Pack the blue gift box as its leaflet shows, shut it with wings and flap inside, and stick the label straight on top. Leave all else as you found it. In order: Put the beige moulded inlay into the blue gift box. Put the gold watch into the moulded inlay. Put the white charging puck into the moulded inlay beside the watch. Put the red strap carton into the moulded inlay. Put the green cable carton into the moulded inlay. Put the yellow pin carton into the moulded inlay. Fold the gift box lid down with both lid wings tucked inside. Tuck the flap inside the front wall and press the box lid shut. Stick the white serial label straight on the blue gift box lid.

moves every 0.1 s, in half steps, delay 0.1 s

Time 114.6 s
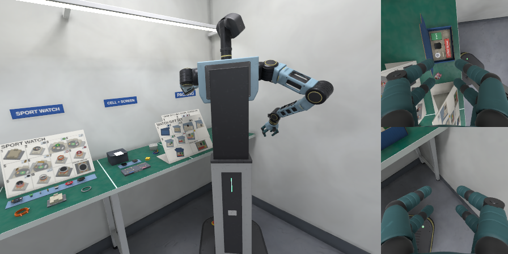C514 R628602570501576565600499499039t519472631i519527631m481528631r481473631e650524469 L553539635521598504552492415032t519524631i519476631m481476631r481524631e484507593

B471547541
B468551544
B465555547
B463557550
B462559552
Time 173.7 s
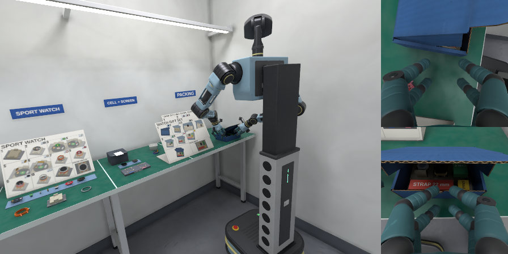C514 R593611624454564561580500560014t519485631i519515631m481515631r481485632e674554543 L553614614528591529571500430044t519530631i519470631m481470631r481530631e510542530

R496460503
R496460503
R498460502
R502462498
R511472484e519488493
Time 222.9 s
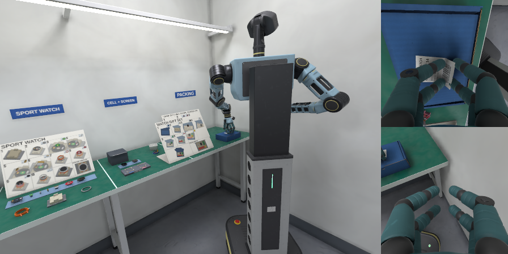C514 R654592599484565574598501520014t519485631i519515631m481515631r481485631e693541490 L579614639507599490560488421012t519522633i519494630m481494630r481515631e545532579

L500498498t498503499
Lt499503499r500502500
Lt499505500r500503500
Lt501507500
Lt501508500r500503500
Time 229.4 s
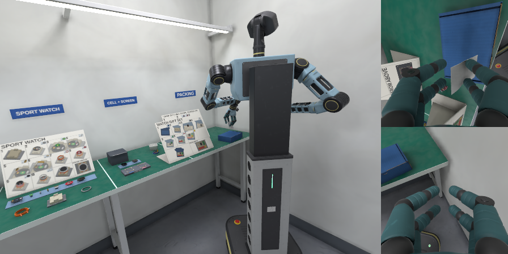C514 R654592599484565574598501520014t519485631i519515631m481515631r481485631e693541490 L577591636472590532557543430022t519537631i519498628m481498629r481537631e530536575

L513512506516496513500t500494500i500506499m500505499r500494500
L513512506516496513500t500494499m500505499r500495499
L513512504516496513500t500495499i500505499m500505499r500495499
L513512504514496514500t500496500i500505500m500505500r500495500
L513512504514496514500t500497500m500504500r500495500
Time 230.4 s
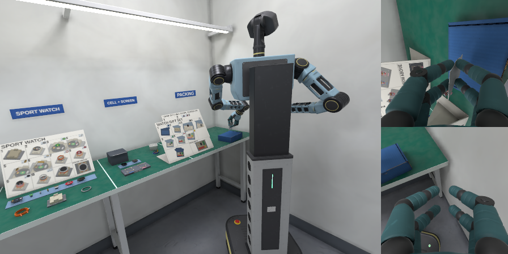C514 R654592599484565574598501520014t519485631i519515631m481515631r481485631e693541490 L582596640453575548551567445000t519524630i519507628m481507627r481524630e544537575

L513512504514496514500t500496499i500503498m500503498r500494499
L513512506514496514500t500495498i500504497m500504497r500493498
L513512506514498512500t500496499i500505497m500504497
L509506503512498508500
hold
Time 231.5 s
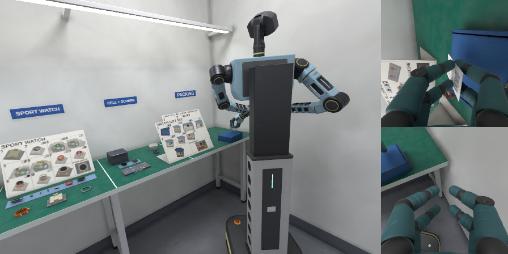C514 R654592599484565574598501520014t519485631i519515631m481515631r481485631e693541490 L585599641445564554545577455000t519522630i519509627m481508627r481521630e554537573

R498532498e500534502 L498532498e499530504
R498544498e502548502 L498544498e499544504
R498542498e502546500 L498542498e498544502
R500530498e502532500 L498530498e500532502
hold
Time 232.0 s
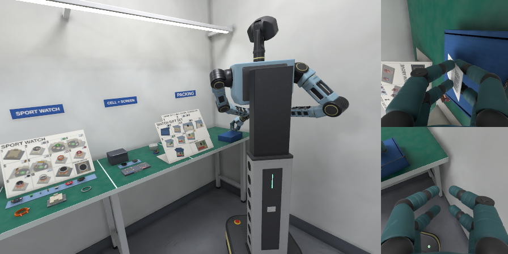C514 R654600600484565574598501520014t519485631i519515631m481515631r481485631e693549490 L585606642445564554545577455000t519522630i519509627m481508627r481521630e554544573

hold
Lm500505497
hold
hold
L477508484500500498500
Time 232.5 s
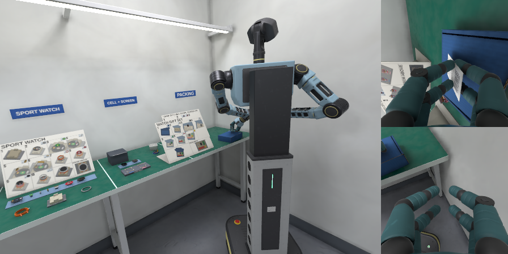C514 R654600599484565574598501520014t519485631i519515631m481515631r481485631e693549490 L585607641445564554545577455000t519522630i519509627m481509627r481521630e554544574

R498498498 L457516471497500496500
L454520469490500488500r500495499
L464516482480500479500
L481512493473500472500
L490508502468500469500
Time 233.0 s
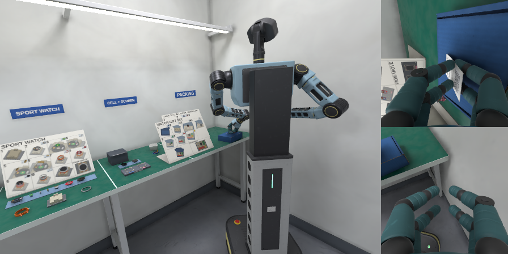C514 R654600599484565574598501520014t519485631i519515631m481515631r481485631e693549490 L579610638452573548552568448000t519521630i519509627m481509627r481522630e543547573

L492506503468500467500
L493504505468500465500i500505497
L492504503468500465500
L492506503466500465500
L492506503466500465500
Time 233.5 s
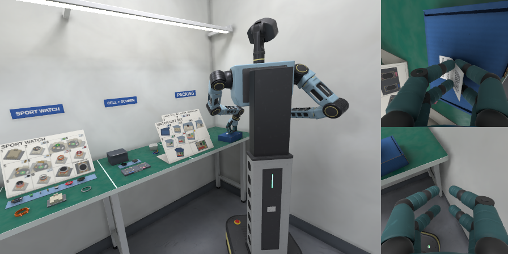C514 R654600599484565574598501520014t519485631i519515631m481515631r481485631e693549490 L578612638471591528565540435000t519522630i519509627m481509627r481521630e537546574

L492506503466500465500
L492506503468500465500
L494506503468500465500
L494506503468500465500
L494508503468500465500
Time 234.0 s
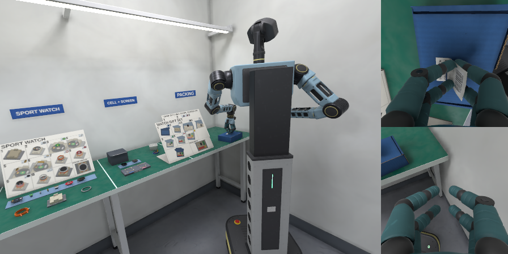C514 R654600599484565574598501520014t519485631i519515631m481515631r481485631e693549490 L578613639494600505570508429000t519522630i519509627m481509626r481521630e535544575

L494512503468500465500
L496514501468500465500i500504497
L498518498475500474500m500504498
L499520496485500484500
L501520496t500495499i500503498m500503498
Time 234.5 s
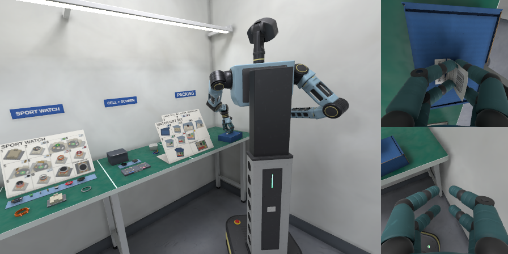C514 R654600599484565574598501520014t519485631i519515631m481515631r481485631e693549490 L577614639516598485569478431000t519523630i519509626m481510625r481523630e541539579

Lm500503499r500492498
hold
hold
hold
Lt500507500i500499500m500499500r500504500
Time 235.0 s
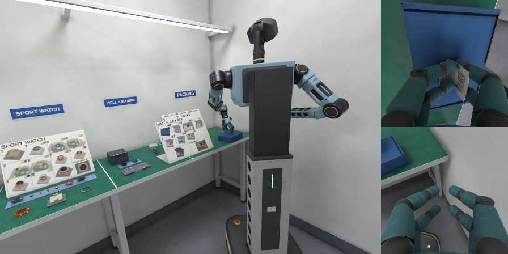C514 R654600599484565574598501520014t519485631i519515631m481515631r481485631e693549490 L577615639516597484569477431000t519523630i519510625m481510625r481524630e542539580

Lt500509501i500499500m500499500r500506501
L501514494t500509501r500506501
Lt500510501i500499501m500498502r500506501
Lt500510500m500497503r500506500
L501504496500500500500t500510500r500506500
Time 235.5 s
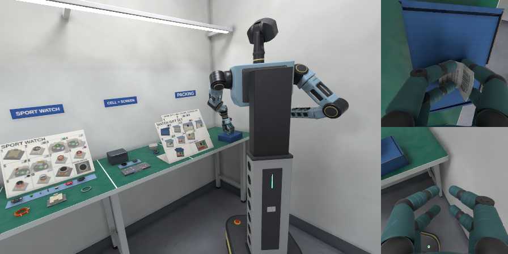C514 R654600599484565574598501520014t519485631i519515631m481515631r481485631e693549490 L577616639516597484569477431010t519537631i519510625m481512622r481534632e542539580

Lt500510500m500498502r500506500
L499502496t500509500m500501500r500506500
Lt500504501i500499501m500501500r500506500
Lt500500501r500506500
Lt500500501
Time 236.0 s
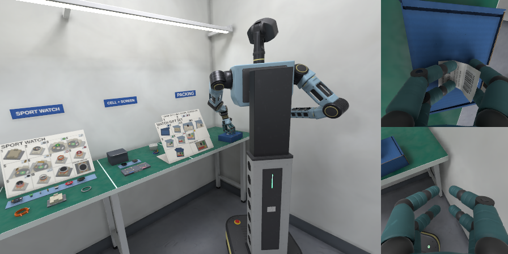C514 R654600599484565574598501520014t519485631i519515631m481515631r481485631e693549490 L578616639516597484569477431019t519546632i519511624m481511624r481543631e542539579

Lt500501501r500504500
Lt500502501r500503500
Lt500503500r500503500
Lt500503500
Lt500504500r500502500
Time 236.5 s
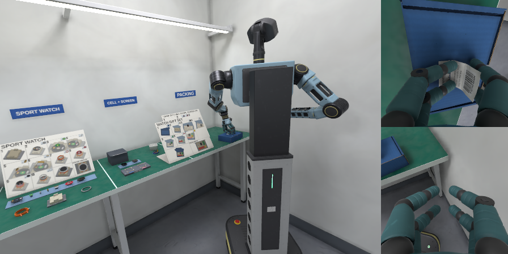C514 R654600599484565574598501520014t519485631i519515631m481515631r481485631e693549490 L578616639516597484569477431022t519550633i519511624m481512624r481547632e542539579

hold
Lt500503500r500502500
Lt500503500
hold
Lt500503500
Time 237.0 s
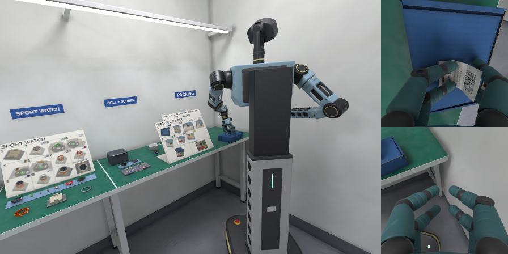C514 R654600599484565574598501520014t519485631i519515631m481515631r481485631e693549490 L578616639516597484569477431027t519554633i519512624m481512624r481548632e542539579

Lt500503500r500501500
hold
hold
hold
hold
L499492496
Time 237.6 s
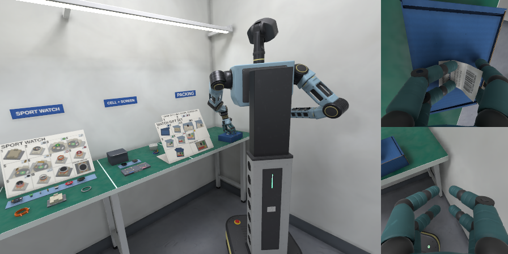C514 R654600599484565574598501520014t519485631i519515631m481515631r481485631e693549490 L578616639516597484569477431030t519557633i519512624m481512624r481549632e542539579

L499482496500502500500
L505476491t500503500r500501500
L510474486t500504499
L519482479500502500500t500504499r500500501
L524490472t500505499
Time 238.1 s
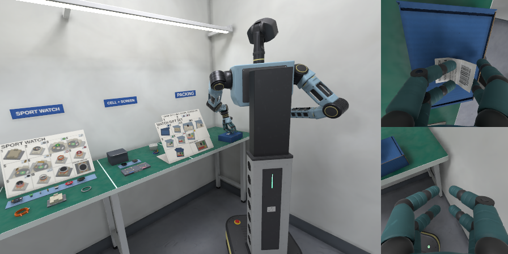C514 R654600599484565574598501520014t519485631i519515631m481515631r481485631e693549490 L580613637516597484568478430035t519561632i519510625m481512624r481549632e539541578

L527502469r500500501e492514489
L527512469t500503499r500501500e494512491
L522518474t500502499r500502500e501510492
L517520481
L510520488t500501500
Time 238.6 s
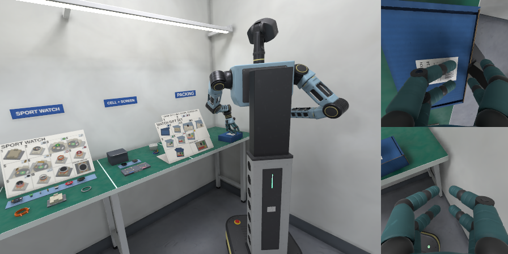C514 R654600599484565574598501520014t519485631i519515631m481515631r481485631e693549490 L584615632515597484568478430039t519565631i519510625m481512624r481550632e538544576

L503518493r500502500
hold
hold
Lr500502500
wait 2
L498492498r500502500
L492484503
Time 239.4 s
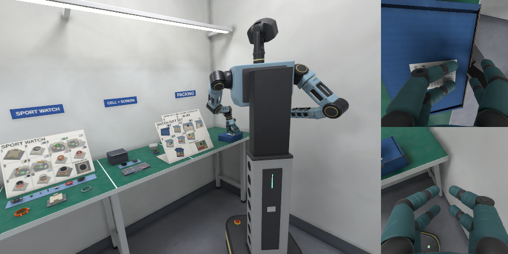C514 R654600599484565574598501520014t519485631i519515631m481515631r481485631e693549490 L585617631516597484568477430038t519566631i519512624m481512624r481554633e539544576

L480484515
L470490527r500502500
L472506525
L482516515
L493516505r500502500
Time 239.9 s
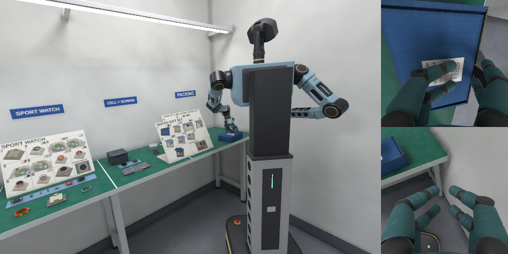C514 R654600599484565574598501520014t519485631i519515631m481515631r481485631e693549490 L581616635516597483568477430040t519566631i519510625m481512624r481556633e540542578

L496508499
L496496499
L494486501r500502500
L480484515
L468490528i500499501r500502500
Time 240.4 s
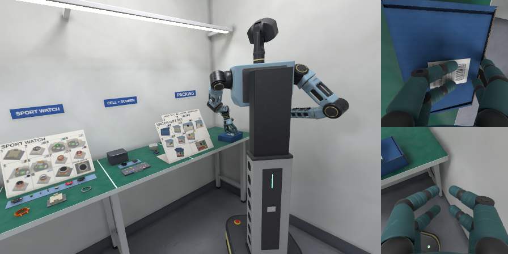C514 R654600599484565574598501520014t519485631i519515631m481515631r481485631e693549490 L580616636516597484568477430039t519566631i519511625m481512624r481558632e540541578

L470504527r500502500
L482514515r500502500
L495514505r500502499
L498506498r500503499
L499494496502500502500i500497502
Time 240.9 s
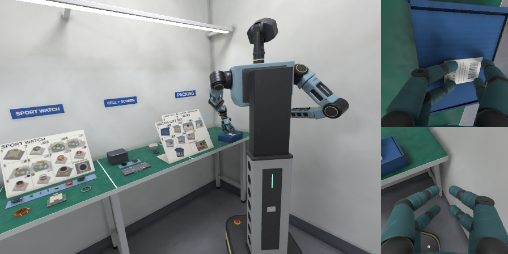C514 R654600599484565574598501520014t519485631i519515631m481515631r481485631e693549490 L576617640516597483568477430037t519566631i519513623m481513623r481562632e544537581

L499482494505500503500i500497502r500501500
L499482494i500498501r500501500
L499486494r500501500
hold
Lr500502500
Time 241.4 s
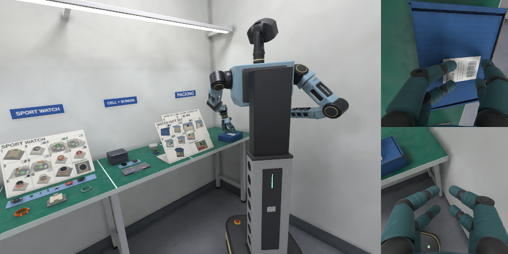C514 R654600599484565574598501520014t519485631i519515631m481515631r481485631e693549490 L576614640515598485568479429039t519566631i519511625m481512624r481564632e540539580

hold
hold
L502472488508500509500t500488500i500467508m500467508r500489500
L504446473517500517500i500451507m500450507
L507426458525500526500t500489499r500490499
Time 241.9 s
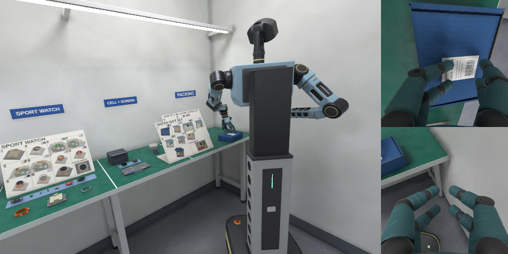C514 R654600600484565574598501520014t519485631i519515631m481515631r481485631e693549490 L577610638509599491569487429059t519555631i519480632m481481632r481556632e536541578

L508418450527500528500t500490499r500491499e433518475
L508418450529500528500t500489500r500490499e448506482
L508418452527500528500t500487500i500496499r500489500e462498490
L508418454527500528500t500494500r500488500
L507422456525500528500t500495500r500495500
